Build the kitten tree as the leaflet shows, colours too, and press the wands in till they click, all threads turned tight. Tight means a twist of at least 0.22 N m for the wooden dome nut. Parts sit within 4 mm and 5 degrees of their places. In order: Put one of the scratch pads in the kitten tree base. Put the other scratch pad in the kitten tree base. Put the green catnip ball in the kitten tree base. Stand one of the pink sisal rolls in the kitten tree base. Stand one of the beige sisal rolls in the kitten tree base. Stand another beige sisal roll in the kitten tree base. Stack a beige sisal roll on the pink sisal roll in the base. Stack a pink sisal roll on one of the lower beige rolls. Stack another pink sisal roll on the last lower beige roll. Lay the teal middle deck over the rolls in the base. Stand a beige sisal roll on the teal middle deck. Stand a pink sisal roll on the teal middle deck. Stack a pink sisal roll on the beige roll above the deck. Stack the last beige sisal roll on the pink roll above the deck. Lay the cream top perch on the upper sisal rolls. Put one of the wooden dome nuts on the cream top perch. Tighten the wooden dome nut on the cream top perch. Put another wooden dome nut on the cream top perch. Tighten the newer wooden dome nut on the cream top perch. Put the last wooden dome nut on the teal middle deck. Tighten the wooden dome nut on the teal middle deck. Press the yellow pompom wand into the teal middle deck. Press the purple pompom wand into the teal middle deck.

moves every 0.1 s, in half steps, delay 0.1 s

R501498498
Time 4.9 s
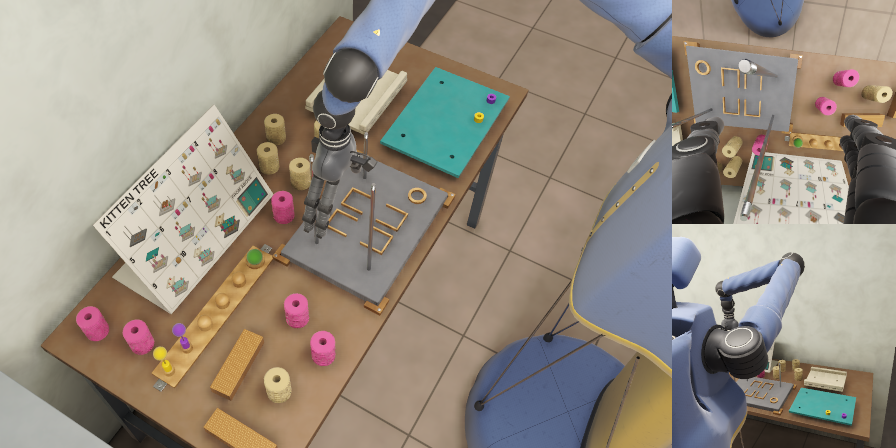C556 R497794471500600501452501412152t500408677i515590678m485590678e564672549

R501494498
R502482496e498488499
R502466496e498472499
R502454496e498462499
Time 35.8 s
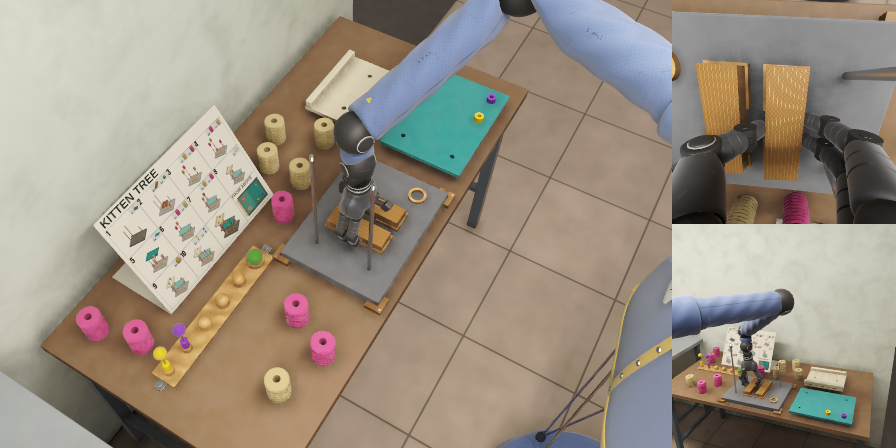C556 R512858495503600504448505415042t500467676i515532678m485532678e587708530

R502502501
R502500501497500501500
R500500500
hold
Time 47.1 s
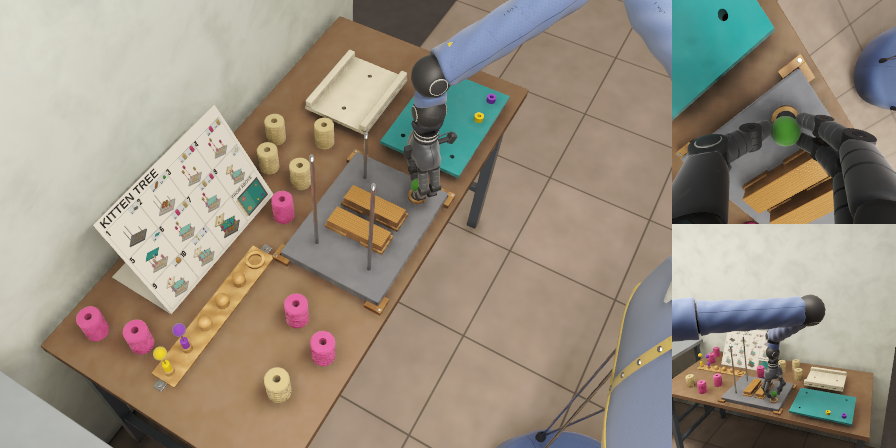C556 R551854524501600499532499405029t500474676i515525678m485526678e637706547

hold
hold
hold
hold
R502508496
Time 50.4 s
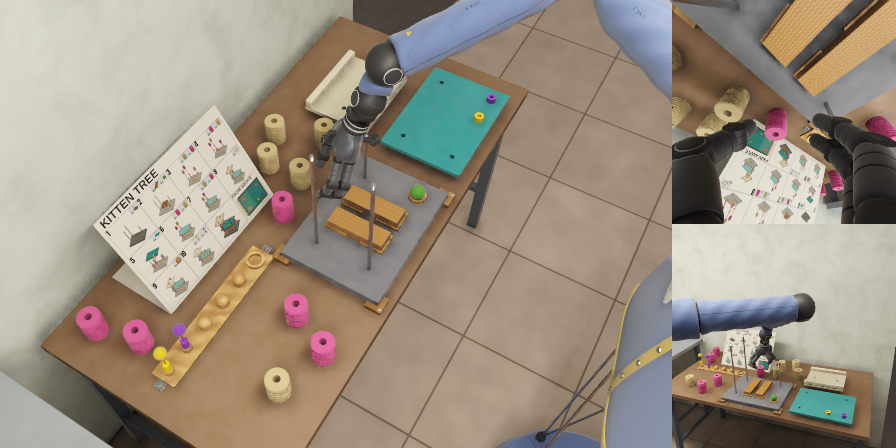C556 R488835515460591492518499402072t500452676i515546678m485546678e620707543

R424540503499504517500e454544481
R451532502499504513500e469536486
R478522499
R491512500502502505500
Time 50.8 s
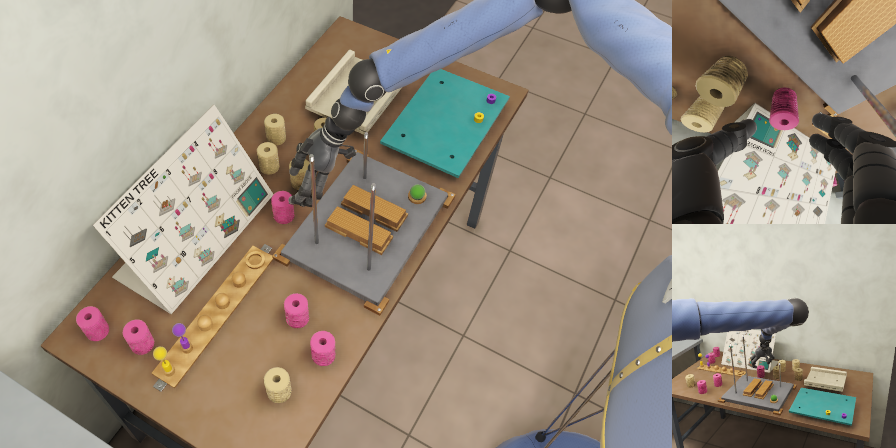C556 R473843516452588492515499401072t500452676i515546678m485546678e610714539

R496506498
R499502497
R499500497
R499498497
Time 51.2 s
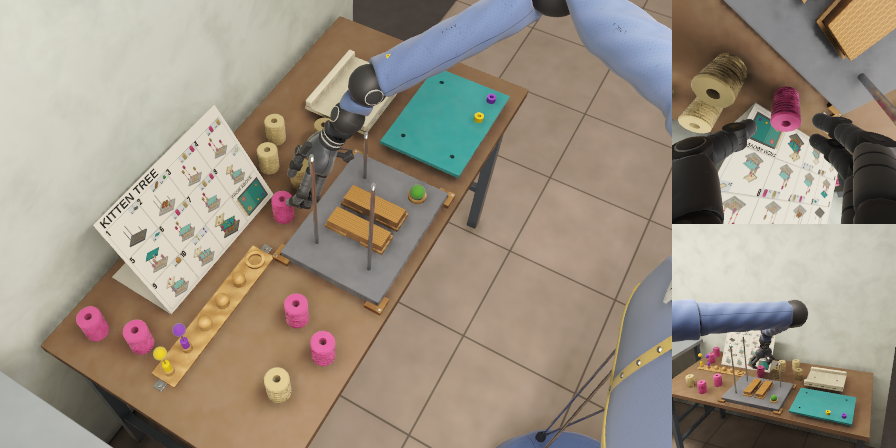C556 R472845516451587493514500401072t500452676i515546678m485546678e609716539

hold
hold
hold
R494510495
R484528493497498501500
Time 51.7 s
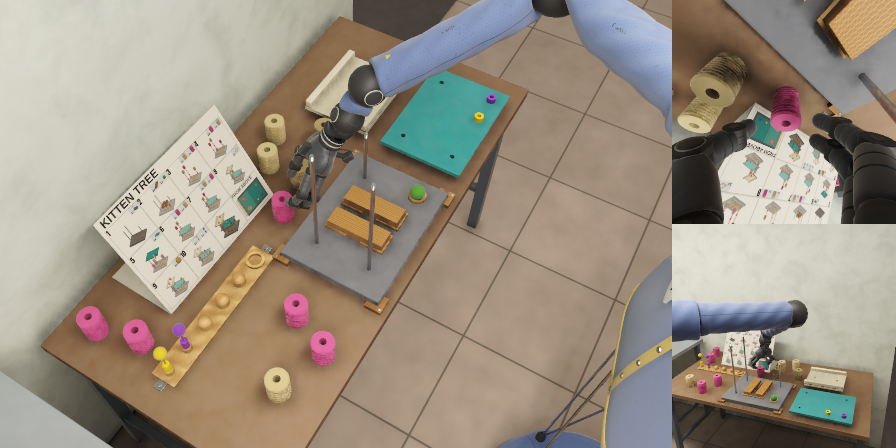C556 R472845516451587493514501401072t500452676i515546678m485546678e609716539

R475542493
R474546495500500500500t500504500i500496500m500496500
R477538494t500512500i500488500m500488500
R485528495t500512500m500488500
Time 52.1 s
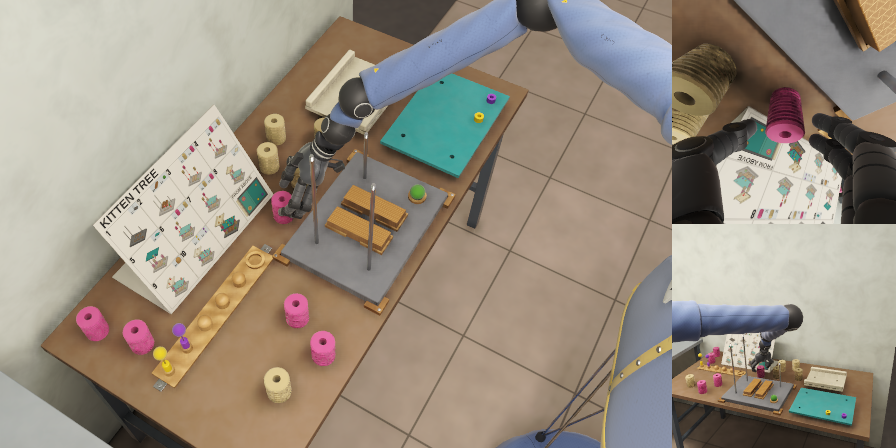C556 R466855514451587492515499401068t500454676i515545678m485545678e602722535

R493512497t500512500i500488500m500488500
Rt500503499i500498499m500497499
Rt500510497i500493498m500492498
Rt500521493i500485496m500484495
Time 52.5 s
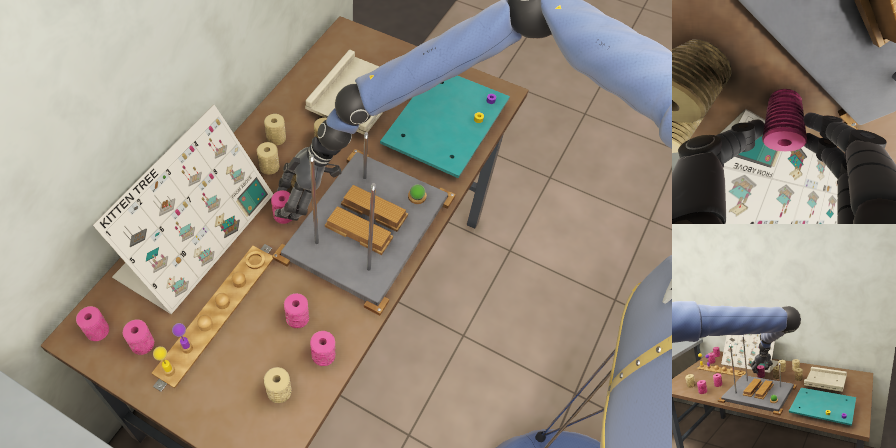C556 R464858514451587492515499401049t500463677i515535678m485535678e600725534

Rt500527491i500480495m500479494
hold
Rt500528490i500478494m500477493
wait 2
Rm500477494
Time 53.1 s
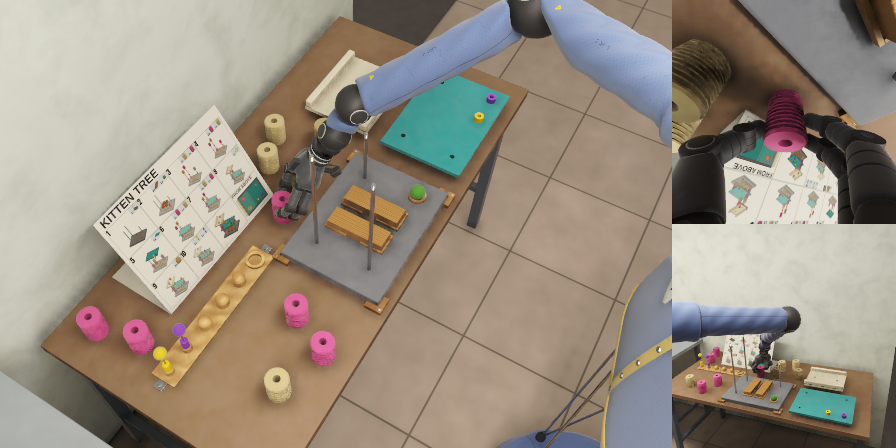C556 R464858514451587492515499401045t500466676i515533677m485534678e600725534

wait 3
R501478498
R501458498e500480504
R503432497e507464510
R502408495e514456513
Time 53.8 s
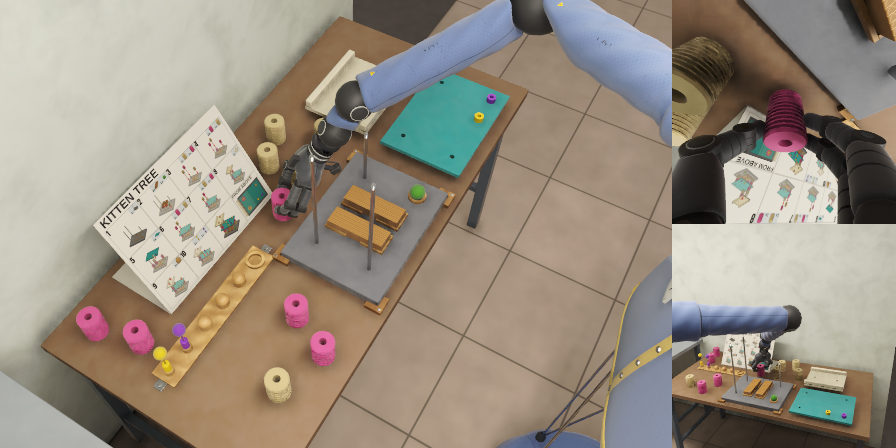C556 R464854514450587492515499401045t500466676i515533677m485534678e601722535

R503396493e514452513
R506394492
R509394491
R509396491
